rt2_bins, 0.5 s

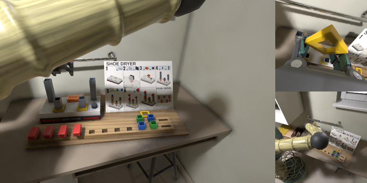R 671 -2 290, 65 36 -67, 48 -88 -1, 66. Camera 72 -561 633, 83 24 -51, 32 -95 6

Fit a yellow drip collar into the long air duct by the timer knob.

0 128 38 96 124 133 129 104
